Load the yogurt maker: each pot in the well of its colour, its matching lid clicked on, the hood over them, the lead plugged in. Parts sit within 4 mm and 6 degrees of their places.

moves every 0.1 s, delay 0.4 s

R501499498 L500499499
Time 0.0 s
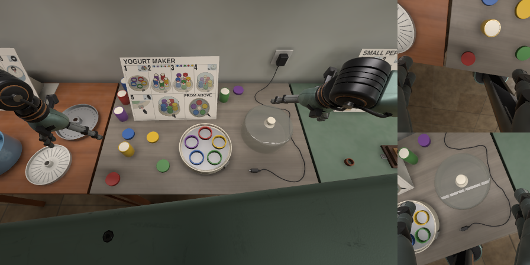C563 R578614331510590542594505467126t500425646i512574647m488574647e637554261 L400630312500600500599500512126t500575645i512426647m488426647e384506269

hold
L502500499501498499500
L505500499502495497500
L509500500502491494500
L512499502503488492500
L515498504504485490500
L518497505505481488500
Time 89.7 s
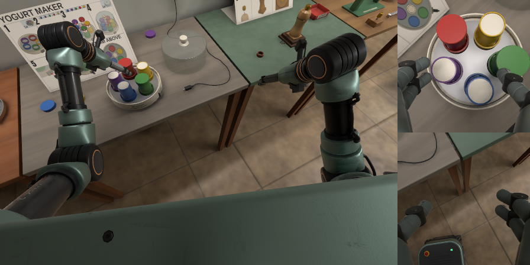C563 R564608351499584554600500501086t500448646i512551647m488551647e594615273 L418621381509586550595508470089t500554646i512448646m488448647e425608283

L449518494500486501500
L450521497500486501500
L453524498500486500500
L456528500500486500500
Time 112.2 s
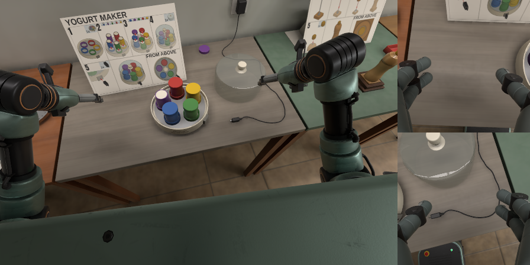C563 R564608352499584554600500501086t500448646i512551647m488551647e593615273 L410610333488584553598500522086t500552645i512449647m488449647e398616247

B528508522
B516505513
hold
hold
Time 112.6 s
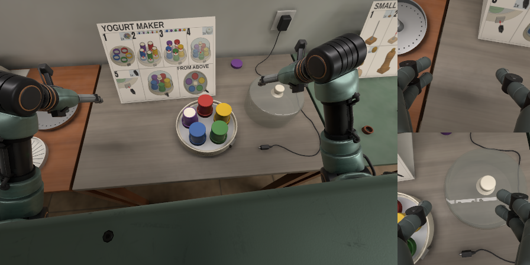C563 R564608351500584554600500501086t500448646i512551647m488551647e595615272 L411610332488584553598500522086t500552645i512449647m488449647e399615246

hold
hold
hold
hold
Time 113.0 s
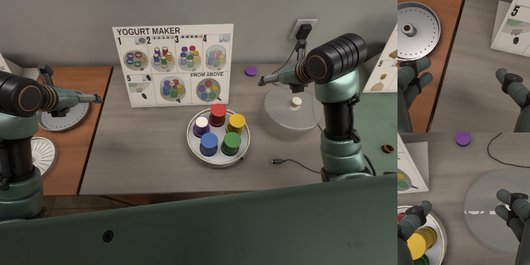C563 R564608351500584554600500501086t500448646i512551647m488551647e595615271 L411610332488584553598500522086t500552645i512449647m488449647e399615245

hold
hold
hold
hold
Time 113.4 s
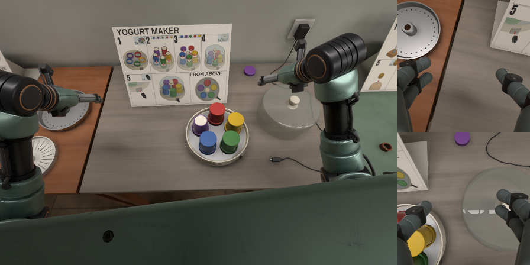C563 R564608352499584554600500501086t500448646i512551647m488551647e594616274 L410610333488584553598500522086t500552645i512449647m488449647e399616248

R500504509t500499500i500501500m500501500
R500509520500499499500
R500514531499498499500
R500518540499497498500
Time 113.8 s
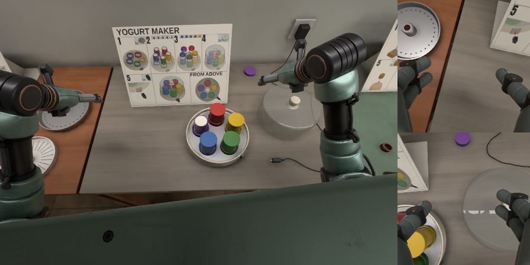C563 R564608352500584554600500501086t500448646i512551647m488551647e594615273 L411610333488584553598500522086t500552645i512449647m488449647e399616247

R500521546500497498500
R499521547500497498500
R500521547500497498500
R500522547500497498500
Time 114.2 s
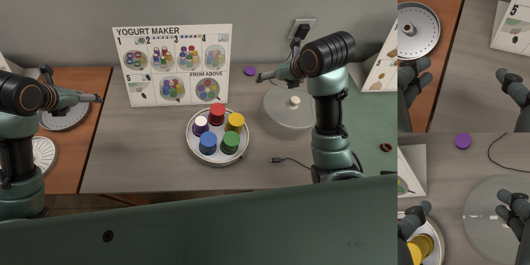C563 R564611358500584554600499502087t500447646i512551647m488551647e588617276 L411610333488584553598500522086t500552645i512449647m488449647e399616247

R500522547500497498500
R500522548500497498500
R500523548500497498500
R500524546500497498500
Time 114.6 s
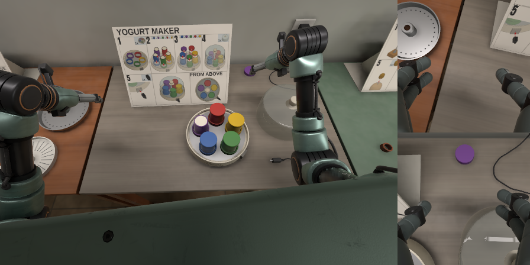C563 R564620377499586552600497507088t500447646i512551647m488552647e577616285 L411610333488584553598500522086t500552645i512449647m488449647e399616247

R500525540500497498500
R500525535
R500524525501498499500
R501520514501498499500
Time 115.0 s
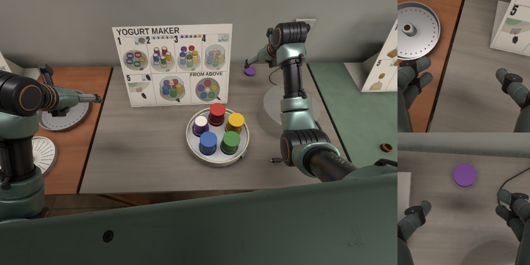C563 R564632401499587550599494512088t500447646i512551647m488552647e569609297 L411610333488584553598500522086t500552645i512449647m488449647e399616247

R502513506
hold
R500500499
hold
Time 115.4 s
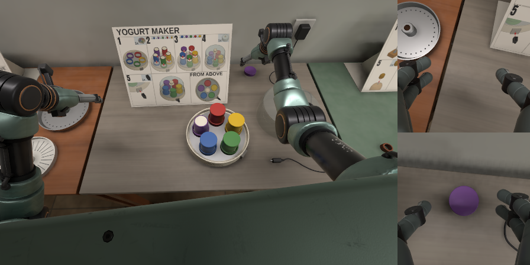C563 R564643416499587549598492516088t500447646i512551647m488552647e565599307 L411610332488584553598500522086t500552645i512449647m488449647e399615247

Rt500502500i500499500m500499500
R501505499t500506500i500495500m500496500
R501515499
R501519499t500504500i500495500m500495500
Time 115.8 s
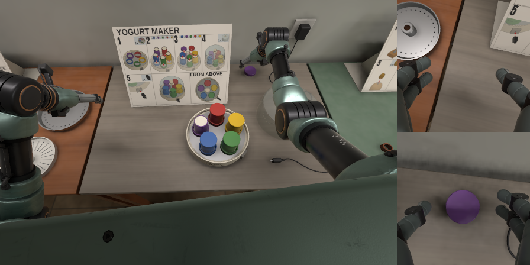C563 R564646418499587550598492517088t500447646i512551647m488552647e564597309 L411610332488584553598500522086t500552645i512449647m488449647e399615247

R500517499i500497500m500496500
R500511499t500501500
R500505498t500497500m500499500
R501503498t500504500i500495500m500495500
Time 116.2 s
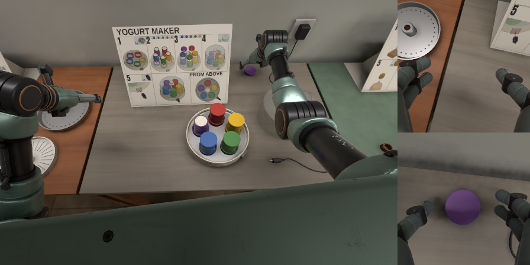C563 R564649418499587550598492517082t500450646i512549647m488550647e564597309 L411610333488584553598500522086t500552645i512449647m488449647e399615247

Rt500511499i500489499m500490499
Rt500515499i500488499m500488499
Rt500500501i500503500m500503500
Rt500494501
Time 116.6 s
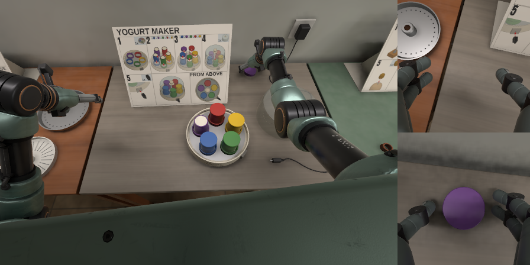C563 R564655418499587550598492517076t500453645i512546647m488546647e564597309 L411610333488584553598500522086t500552645i512449647m488449647e399615247

Rt500490501m500509501
Rt500491500m500504500
Rt500498500i500498500m500498500
R499502498t500510500i500489500m500489500
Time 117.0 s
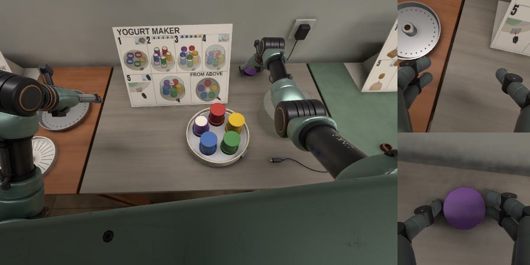C563 R564655418498587550598492517058t500462645i512536646m488537646e564596310 L411610333488584553598500522086t500552645i512449647m488449647e399616247

R499500498t500511500i500488500m500488500
Rt500512500i500488500m500488500
Rt500512500i500488500m500488500
Rt500501500i500499500m500498500
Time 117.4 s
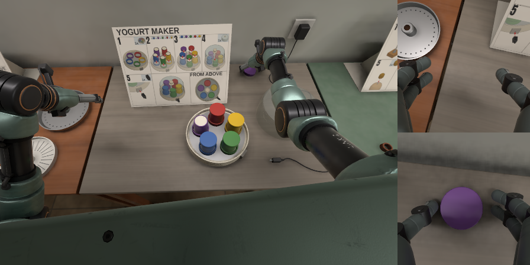C563 R564655418498586550598492517071t500457645i512544647m488545647e564596310 L411610333488584553598500522086t500552645i512449647m488449647e399616247

Rt500505499i500499499m500495499
Rt500510497i500498498m500491497
Rt500512497i500495499m500489498
Rt500513497i500493499m500487498
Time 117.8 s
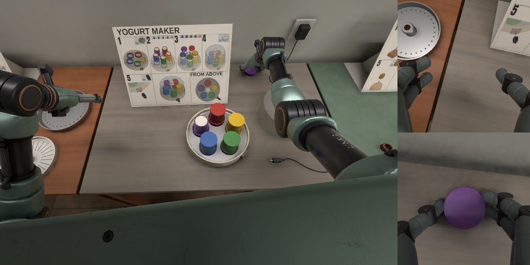C563 R564655418499587550598492517050t500466646i512531647m488535647e564596309 L411610333488584553598500522086t500552645i512449647m488449647e399615247

R499492497m500486498
R498482496
R495470494500494500500
R493462492500487500500
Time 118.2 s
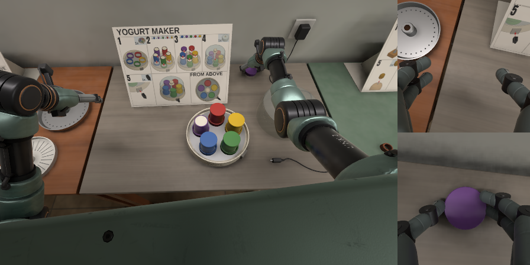C563 R564655418499587550598492517048t500467645i512528645m488536647e564596309 L411610333488584553598500522086t500552645i512449647m488449647e399615247

R492458490500482500500
R491458489500481500500
R490459490500481500500
R490459491500481501500
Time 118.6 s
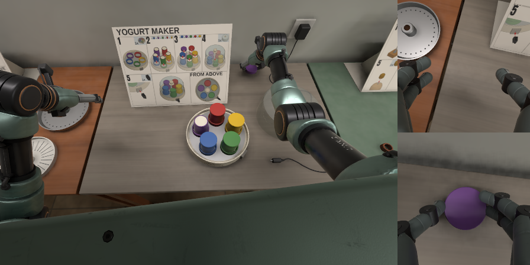C563 R563649417497587550598492520047t500468645i512528646m488536647e564599307 L411610332488584553598500522086t500552645i512449647m488449647e399615247

R491464491500485501500
R493471492500490500500
R496483495499495500500
hold
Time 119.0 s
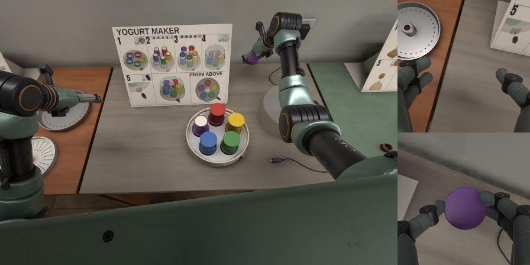C563 R558631413485587547589491545047t500468645i512528646m488536647e568599307 L411610333488584553598500522086t500552645i512449647m488449647e399615247

R500499499
hold
hold
B496501499
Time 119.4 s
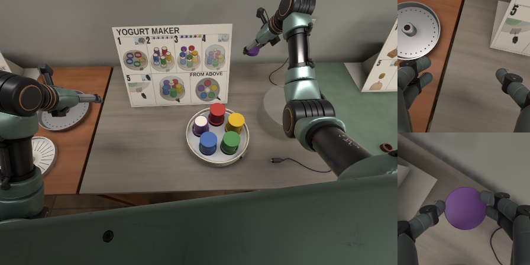C563 R555619410477587544581491559047t500468645i512528646m488536647e569596309 L411610333488584553598500522086t500552645i512449647m488449647e399615247

B486504495
B473508490
R500496494501500500500 B460512486
R500494493 B450515483
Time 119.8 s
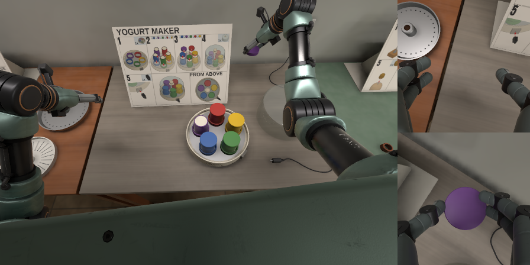C563 R555619410477587544581492559047t500468645i512528646m488536647e569596309 L411610333488584553598500522086t500552645i512449647m488449647e399615247

B443517481
B440518479
B440518479
B442517479
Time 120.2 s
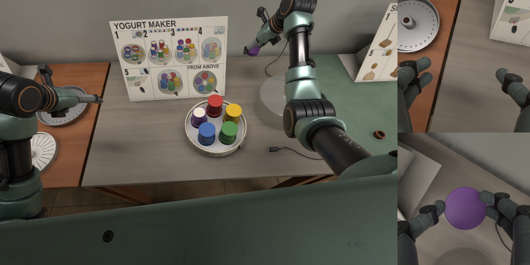C563 R555620409477587544581492559047t500468645i512528646m488536647e569596310 L411610331488584553598500522086t500552645i512449647m488449647e398615247

B445516481
B453514483
B463511487
B476507491
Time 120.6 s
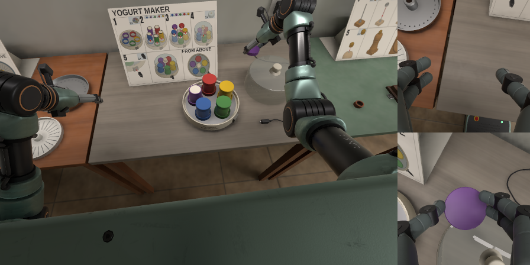C563 R555619410477587544581492559047t500468645i512528646m488536647e569596313 L411610333488584553598500522086t500552645i512449647m488449647e399615250

R500502503 B489503496
hold
hold
hold
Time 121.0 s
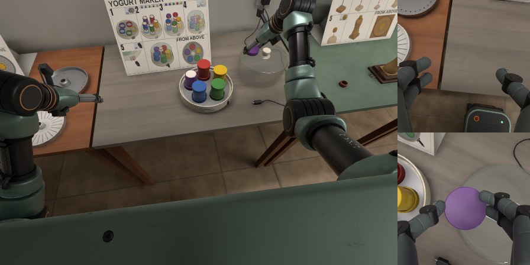C562 R555619411477587544581491559047t500468645i512528646m488536647e569596313 L411610334488583554598500522086t500552645i512449647m488449647e399616250

Ri500494498
hold
hold
hold
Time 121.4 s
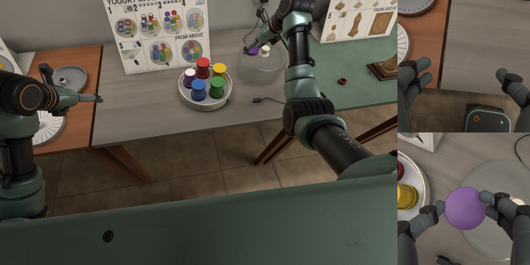C563 R555620410477587544581492559047t500468645i512528646m488536647e569595308 L410610333488584553598500522086t500552645i512449647m488449647e399616246

hold
hold
hold
R490498495500496500500
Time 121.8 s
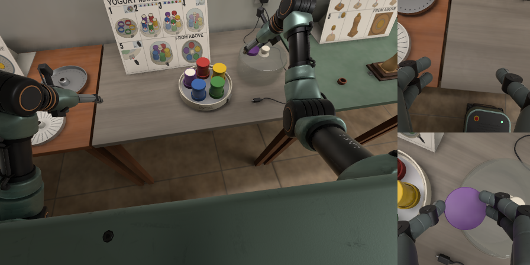C563 R555619410477587544581492559047t500468645i512528646m488536647e569596310 L411610333488584553598500522086t500552645i512449647m488449647e399615247

R478498491500492500500
R464499488500487500500
R454499485500483500500
R449498484500481500500
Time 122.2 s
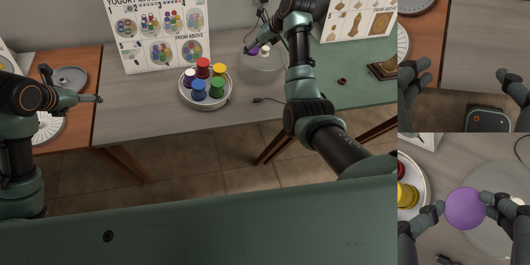C563 R555619410477587544580492559047t500468645i512528646m488536647e569596309 L411610333488584553598500522086t500552645i512449647m488449647e399615247

R448498483500481500500
R448498483500481500500
R446498483500480501500
R447499483500481501500
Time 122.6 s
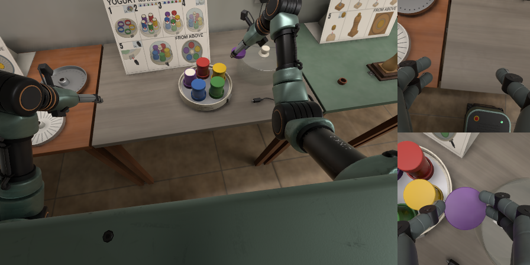C563 R538619405468587538566492574047t500468645i512528646m488536647e562598308 L411610333488584553598500522086t500552645i512449647m488449647e399615247

R448501483500481500500
R450505484500481500500
R453508485500482501500
R467514489500486501500
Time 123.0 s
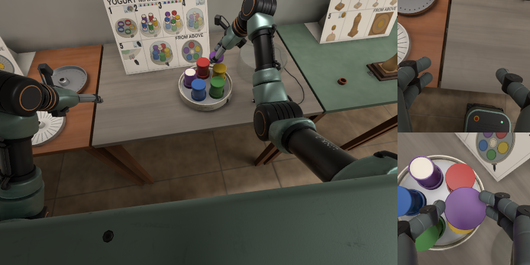C563 R515619398459587528543492590047t500468645i512528646m488536647e551598308 L411610333488584553598500522086t500552645i512449647m488449647e399616247

R483516493500490500500
R495510497500495500500
hold
hold
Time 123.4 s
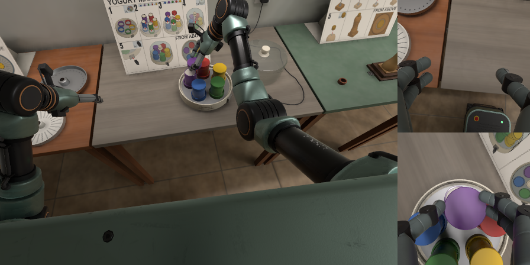C563 R496621392453587517520492598047t500468645i512528646m488536647e539595308 L411610333488584553598500522086t500552645i512449647m488449647e399616247

hold
R501502498
R502506498
R502508498
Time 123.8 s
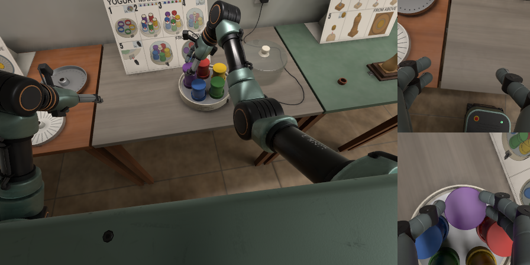C563 R491626391452587512511492599047t500468645i512528646m488536647e537594308 L411610333488584553598500522086t500552645i512449647m488449647e399615247

R502508499
R501508499
R501507498
hold
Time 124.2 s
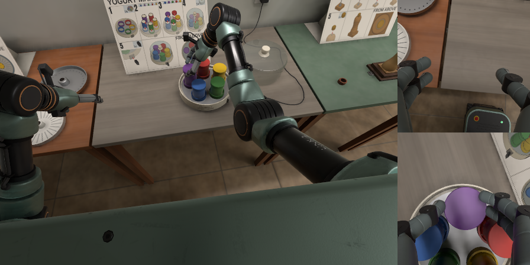C563 R492628390452587513511492599047t500468645i512528646m488536647e537594307 L411610333488584553598500522086t500552645i512449647m488449647e399615247

R501500499
hold
hold
R501499499t500506499i500496499m500493499
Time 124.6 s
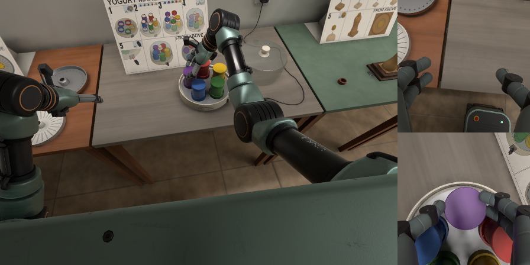C563 R492631390452587512511492599047t500468645i512528646m488536647e537595307 L411610333488584553598500522086t500552645i512449647m488449647e399615247

R501498499t500501500i500499500m500499500
Rt500498500i500502500m500502500
R501497499t500497500i500503500m500503500
Rt500496500i500505500m500504500
R501495499t500492500i500511500m500507500
R500491498t500489500i500515501m500510500
R499487495i500513501m500506500
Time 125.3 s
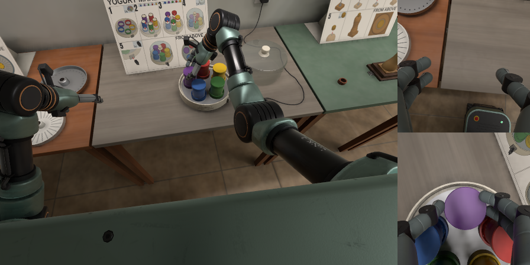C563 R492631390452587512511492599049t500466645i512528646m488537647e538595307 L411610333488584553598500522086t500552645i512449647m488449647e399615247

R497489482t500494500
R495493471i500504500
R494500473
R496505482
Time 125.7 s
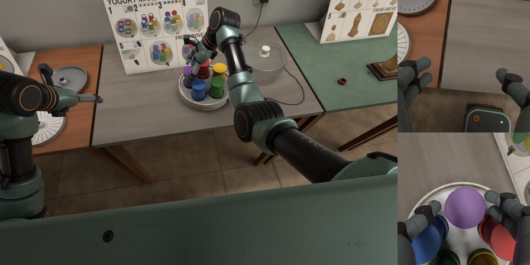C563 R492629390452587513511492599065t500459645i512537646m488543647e537595307 L411610333488584553598500522086t500552645i512449647m488449647e399615247

R499511491
R501514497
R501517499
R502522498
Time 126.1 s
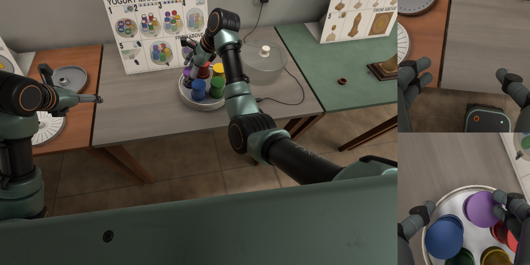C563 R490627382452587513511491599076t500453645i512545647m488546647e534601300 L411610333488584553598500522086t500552645i512449647m488449647e399615247

R502521499
Rm500499502
Rm500498503
hold
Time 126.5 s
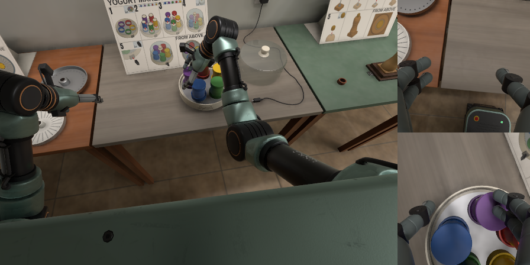C563 R489629381451586515511489599076t500453645i512546647m488547645e533604299 L411610333488584554598500522086t500552645i512449647m488449647e399616248

R502516499m500497503
R502505499t500504500i500497500m500494502
R503492500t500508500i500494500m500491502
R508484503t500513499i500490499m500487500
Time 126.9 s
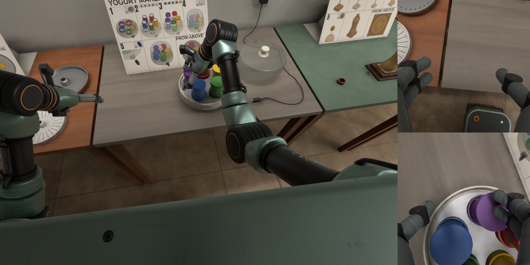C562 R489630382452586518511486598076t500453645i512546647m488547644e533605298 L411610334488584554598500522086t500552645i512449647m488449647e399616249

R514478505497502501500t500499500i500501500m500499501
R524480508498509501500i500503500m500504500
R533483513499516501500
R537489517499519501500
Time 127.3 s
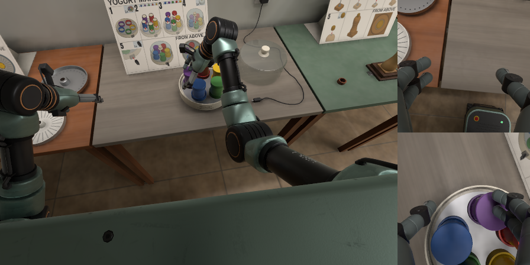C563 R489629381452586516511488599074t500455645i512545647m488546646e533604299 L411610333488584553598500522086t500552645i512449647m488449647e399616248

R538492519499520501500
R537494518499519501500
R538495518500519501500
R538495518500520501500
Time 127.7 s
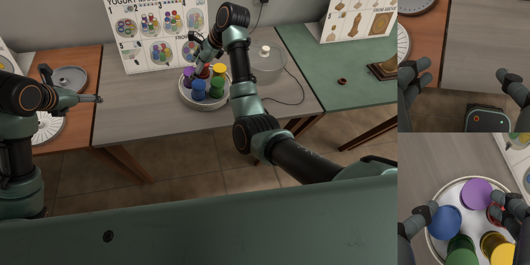C563 R498621384454587518523492597070t500456645i512543647m488542647e538602302 L411610333488584553598500522086t500552645i512449647m488449647e399615247

R538496517500520501500
R537496517499519501500
R537497518499519501500
R537497519500520501500
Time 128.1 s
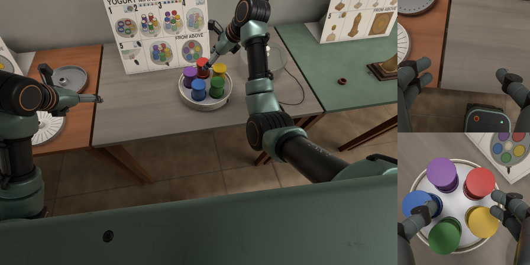C563 R514619392459586530550494587071t500455645i512543647m488544646e548602303 L411610333488584553598500522086t500552645i512449647m488449647e399615247

R537498518500520500500
R538497518500520500500
R537497517500519501500
R538497518500519501500
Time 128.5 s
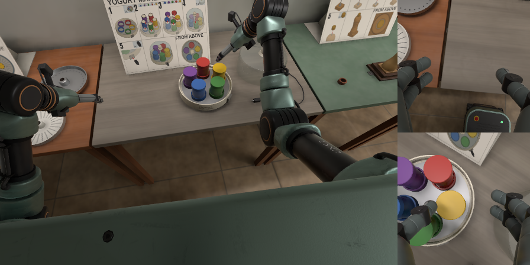C563 R530617401468586539573496569071t500455645i512543647m488544646e556601306 L411610333488584553598500522086t500552645i512449647m488449647e399615247

R536498518499519501500
R536499518499519501500
R537500518500520500500
R536503517500520500500
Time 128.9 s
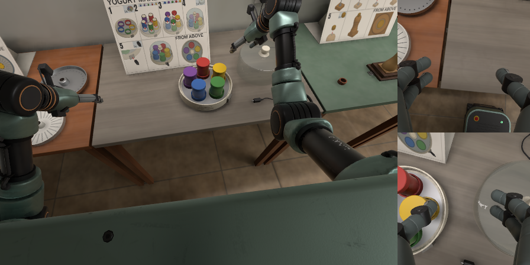C563 R546617409479586546589497545071t500455645i512543647m488544646e563597309 L411610333488584553598500522086t500552645i512449647m488449647e399615247

R535506517500519500500
R527511512500514500500
R517513507500509500500
R508509502
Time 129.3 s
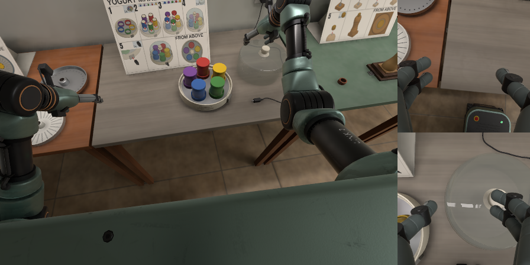C563 R562617417492587549598499518071t500455645i512543647m488544646e567591313 L411610333488584553598500522086t500552645i512449647m488449647e399615247

R502502500
hold
hold
hold
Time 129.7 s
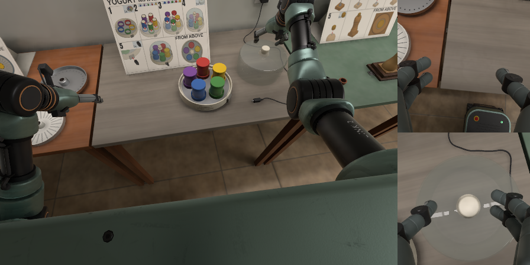C563 R574621423502587549600500497071t500455645i512543647m488544646e569585316 L411610332488584553598500522086t500552645i512449647m488449647e399615247

hold
R500509496t500509500i500492500m500491500
R500518494t500512500i500488500m500488500
R500522494t500512500i500488500m500488500
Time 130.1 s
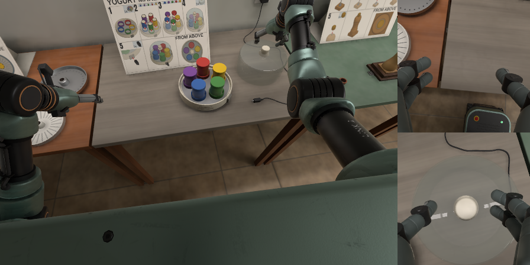C563 R574622424502587550600500496071t500455645i512543647m488544646e569585316 L411610332488584553598500522086t500552645i512449647m488449647e399615247

R500517497t500512500i500488500m500488500
R500510498t500512500i500488500m500488500
R500504498t500512500i500488500m500488500
Rt500511500i500488500m500488500
Rt500502499i500498499m500499499
